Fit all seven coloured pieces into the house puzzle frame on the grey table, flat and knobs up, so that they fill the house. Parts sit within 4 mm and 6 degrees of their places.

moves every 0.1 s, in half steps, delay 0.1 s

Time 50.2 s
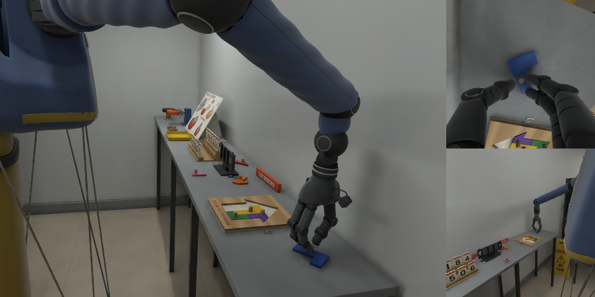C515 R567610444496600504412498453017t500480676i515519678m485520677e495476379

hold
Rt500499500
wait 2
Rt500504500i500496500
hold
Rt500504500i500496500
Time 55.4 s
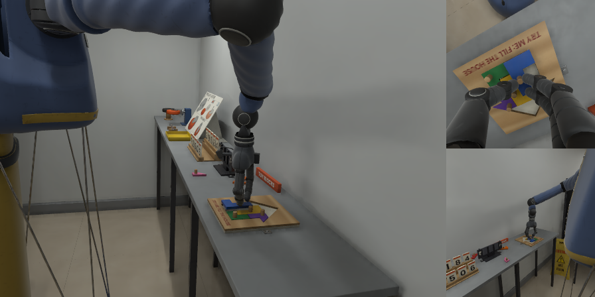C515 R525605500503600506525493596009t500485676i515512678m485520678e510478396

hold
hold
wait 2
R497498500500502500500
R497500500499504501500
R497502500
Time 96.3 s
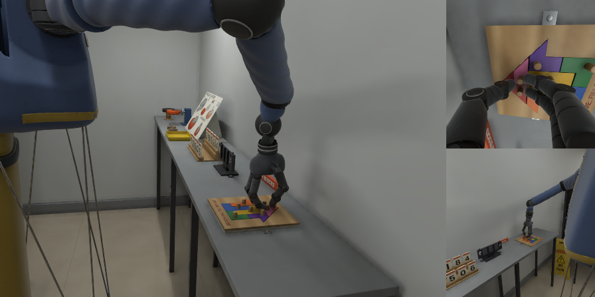C515 R545609501509599514403512478016t500479677i515515677m485521678e510475396

Ri500503500
Ri500504500
Ri500504501
Ri500505501
Ri500506502
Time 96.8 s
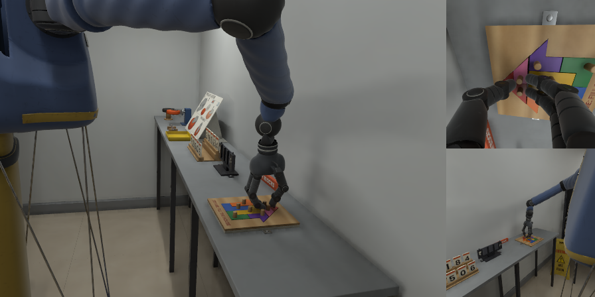C515 R546609501509599514403512478017t500480677i515519677m485521678e510475396

R497486500t500492500i500509502m500507500
R497462500t500483499i500520501m500515500e494484491
R496436501t500483500i500516500m500515500e490476487
R497420503t500489500i500510500e487478484
R497416503i500502500e489478486
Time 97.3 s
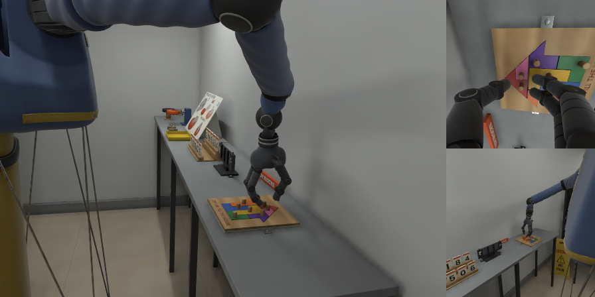C515 R545597501510599514403512479050t500463677i515537678m485535678e508471393

R497424503
R500436503
R499452501
R499464501
hold
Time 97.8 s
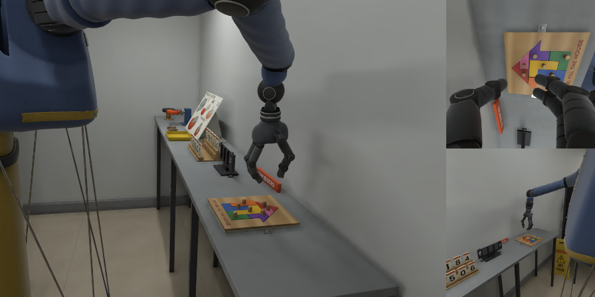C515 R545582501509599514403512478052t500462677i515537678m485537678e506467391

hold
hold
hold
R496496501
hold
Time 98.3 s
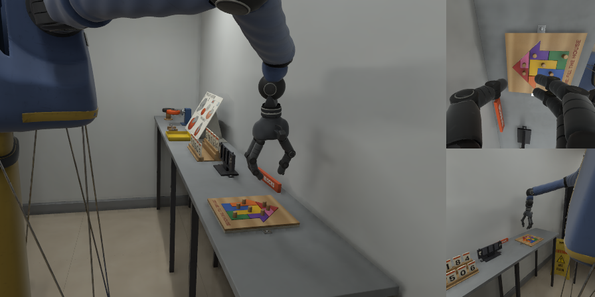C515 R546581501509599514403512478052t500462677i515537678m485537678e506467391

hold
hold
hold
hold
hold
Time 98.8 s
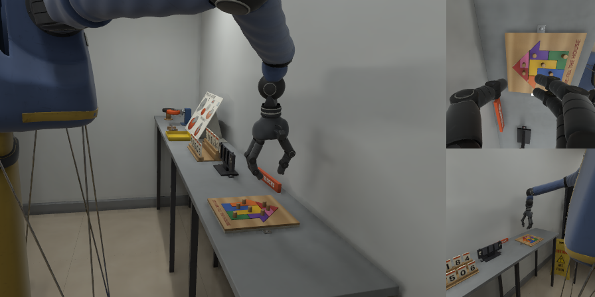C515 R545581501509599514403512478052t500462677i515537678m485537678e506467391

done
